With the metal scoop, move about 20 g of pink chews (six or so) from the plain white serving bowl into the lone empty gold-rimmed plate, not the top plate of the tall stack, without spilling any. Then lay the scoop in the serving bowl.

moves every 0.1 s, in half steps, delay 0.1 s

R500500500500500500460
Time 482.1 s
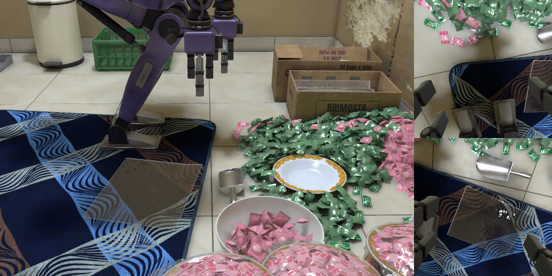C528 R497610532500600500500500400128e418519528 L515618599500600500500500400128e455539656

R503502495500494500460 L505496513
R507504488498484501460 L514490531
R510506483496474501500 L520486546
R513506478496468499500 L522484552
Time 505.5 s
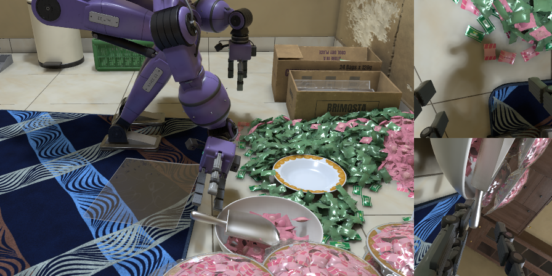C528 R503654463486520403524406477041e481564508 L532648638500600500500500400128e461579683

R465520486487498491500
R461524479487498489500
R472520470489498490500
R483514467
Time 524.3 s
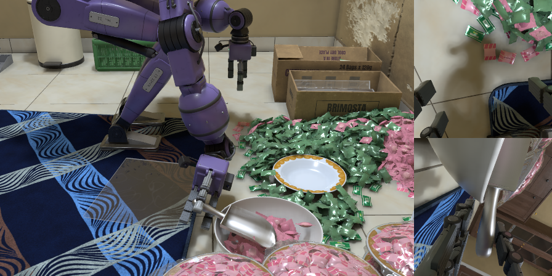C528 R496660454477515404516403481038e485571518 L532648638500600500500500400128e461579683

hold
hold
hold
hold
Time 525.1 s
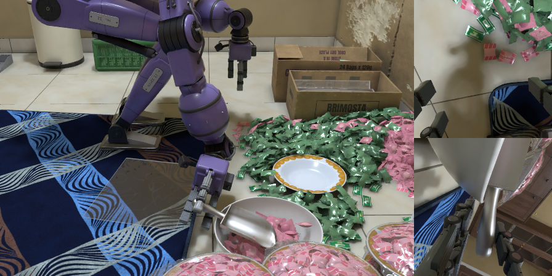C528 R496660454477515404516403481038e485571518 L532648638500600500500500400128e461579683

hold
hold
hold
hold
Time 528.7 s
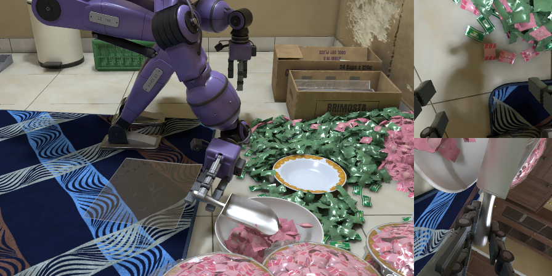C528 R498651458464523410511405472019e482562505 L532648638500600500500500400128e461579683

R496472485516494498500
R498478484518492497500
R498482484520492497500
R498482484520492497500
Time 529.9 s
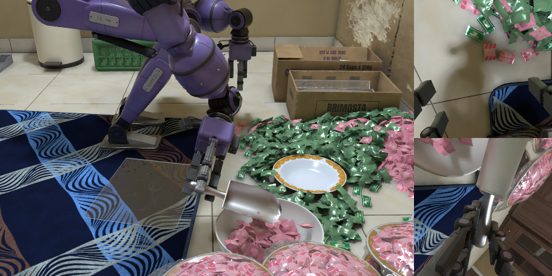C528 R497640451475551418513417445019e473537484 L532648638500600500500500400128e461579683

hold
hold
hold
hold
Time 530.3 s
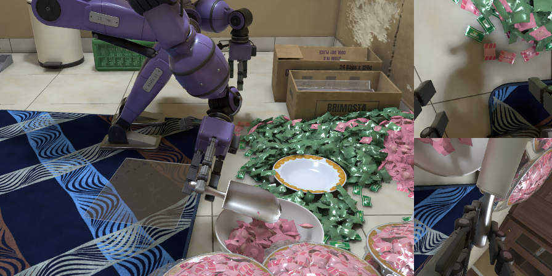C528 R497640451475551417513417445019e473537484 L532648638500600500500500400128e461579683

hold
hold
hold
hold
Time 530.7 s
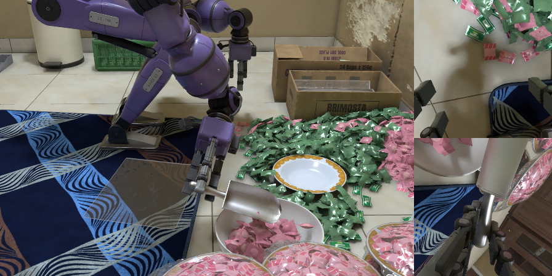C528 R497640451475551417512417445019e473537484 L532648638500600500500500400128e461579683

hold
hold
hold
hold
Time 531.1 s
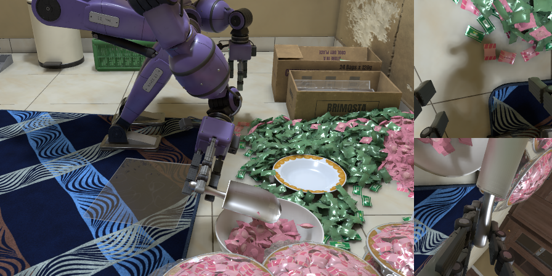C528 R497640451475551417512417445019e473537484 L532648638500600500500500400128e461579683

hold
hold
hold
hold
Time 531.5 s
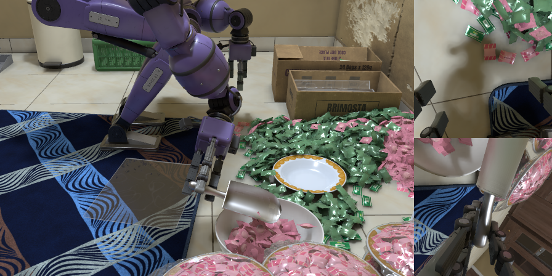C528 R497640451475551417512417445019e473537484 L532648638500600500500500400128e461579683

hold
hold
hold
hold
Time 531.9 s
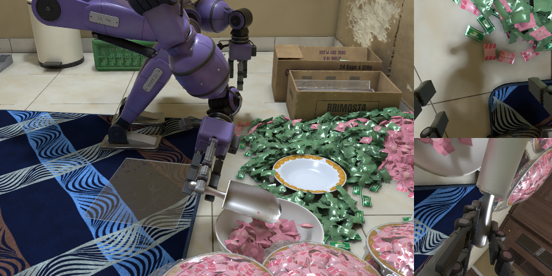C528 R497640451475551417512417445019e473537484 L532648638500600500500500400128e461579683

hold
hold
hold
hold
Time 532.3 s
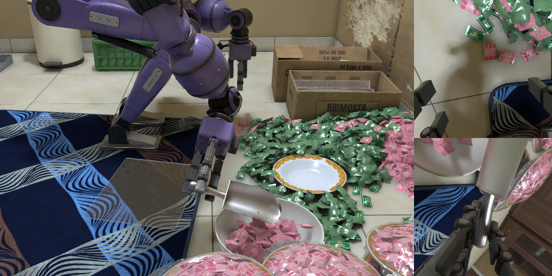C528 R497640451475551417512417445019e473537484 L532648638500600500500500400128e461579683

R502500501510500499500
R504500501520502499500
R507500502527504499500
R509500504533506500500
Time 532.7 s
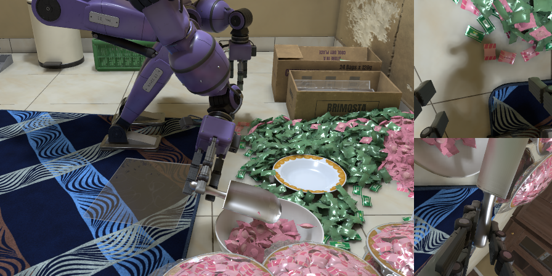C528 R498640451475557422512421439019e472534482 L532648638500600500500500400128e461579683

R511500503535508501500
R512502505535508501500
R510504506535508501500
R510502506537508501500
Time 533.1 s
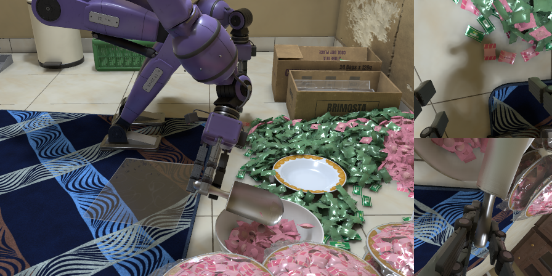C528 R500641452470574440510439421019e474525478 L532648638500600500500500400128e461579683

R512502505535508501500
R510504506535510501500
R510504508533510502500
R510504506533510502500
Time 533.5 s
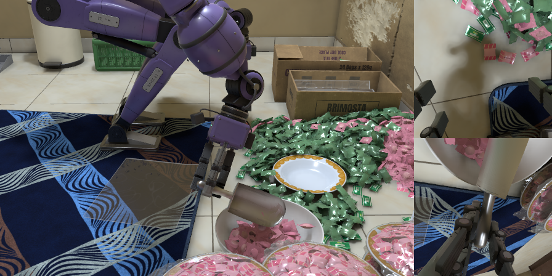C528 R502642454466587464505464407019e475519476 L532648638500600500500500400128e461579683

R510506506532510502500
R510508506529510501500
R508510506525508502500
R506512507523508502500
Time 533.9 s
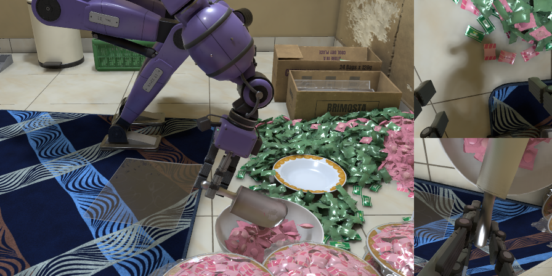C528 R504643455462592489498487401019e477521476 L532648638500600500500500400128e461579683

R503520505521508501500
R502530501518506499500
R500536494512504499500
R499534488506502500500
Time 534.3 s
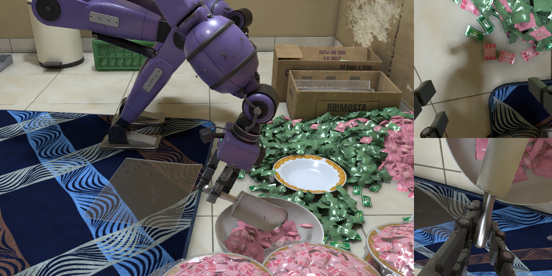C528 R505648456461592506493504400019e479529480 L532648638500600500500500400128e461579683

R497528482
R501522479498500501500
R500518477494500502500
R500514477492500502500
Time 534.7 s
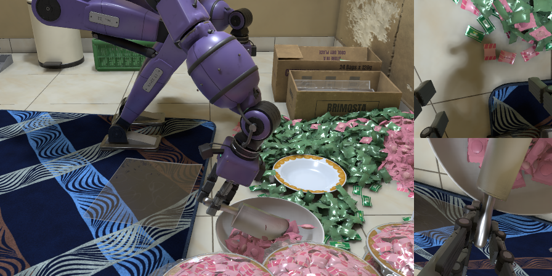C528 R505654453462592510492507401019e483537484 L532648638500600500500500400128e461579683

R501512479490500503500
R503508479490502503500
R503504481490504503500
R506502482490504503500
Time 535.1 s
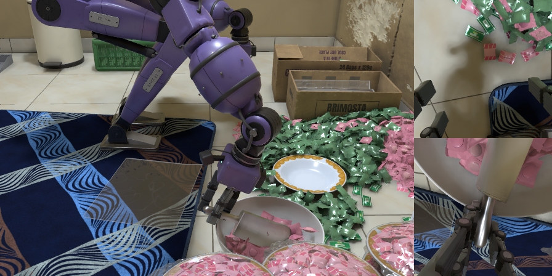C528 R505656448461592505492502400019e486540486 L532648638500600500500500400128e461579683

R507502486490504503500
R507502486490506503500
R506502484490506501500
R504500484490506501500
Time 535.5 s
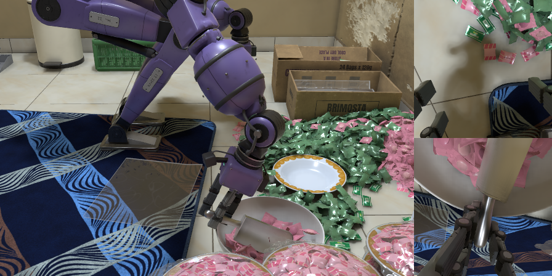C528 R506657445459591501491497400019e488541488 L532648638500600500500500400128e461579683

R505500486488506501500
R505500486488506503500
R507498486490504501500
R505498486490504501500
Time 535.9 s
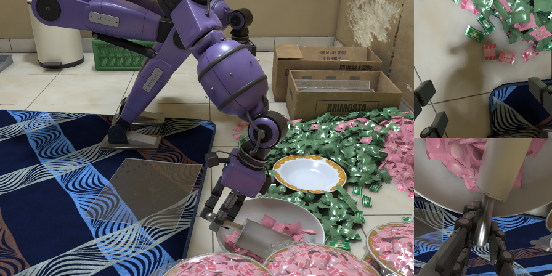C528 R507657443458591496489491401019e490542488 L532648638500600500500500400128e461579683

R503498489490504501500
R503498489490504501500
R503498489492504502500
R504500491492504502500
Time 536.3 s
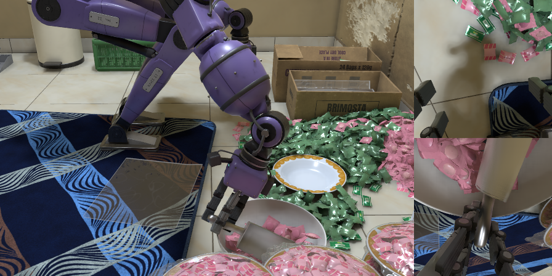C528 R508657441458590491488484402019e491542488 L532648638500600500500500400128e461579683

R503500495
hold
hold
hold
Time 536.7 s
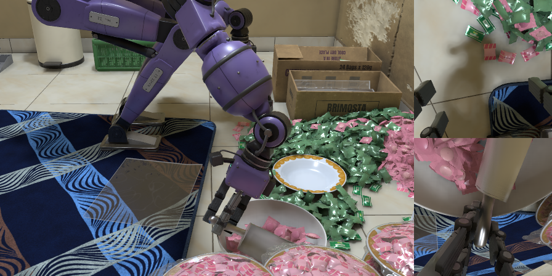C528 R509657440457589489488482402019e492543489 L532648638500600500500500400128e461579683

R499500498
hold
hold
hold
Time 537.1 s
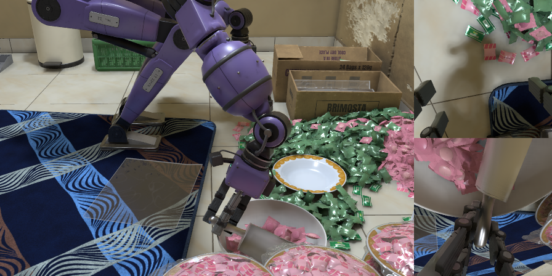C528 R509657440457590489487482403019e492543489 L532648638500600500500500400128e461579683

hold
hold
hold
hold
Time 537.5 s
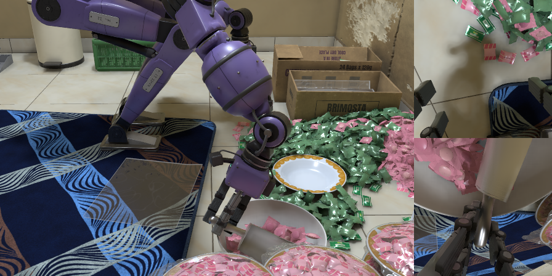C528 R509657440457590489487482403019e492543489 L532648638500600500500500400128e461579683

hold
hold
hold
hold
